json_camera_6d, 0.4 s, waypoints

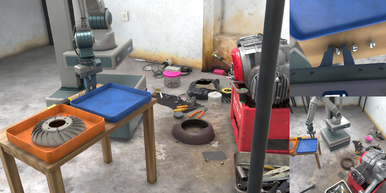R -235 -31 1352, 5 90 43, -71 33 -62, 21. Base. Camera 952, -6 -91 -42
{"arm": {"position": [-0.235, -0.031, 1.352], "rotation": [0.701, 0.271, -0.660, -0.712, 0.334, -0.618], "gripper": 0.021}, "base": [0.000, 0.000, 0.000]}

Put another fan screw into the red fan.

{"arm": {"position": [-0.235, -0.042, 1.347], "rotation": [0.700, 0.270, -0.661, -0.712, 0.334, -0.618], "gripper": 0.022}, "base": [0.000, 0.000, 0.000]}
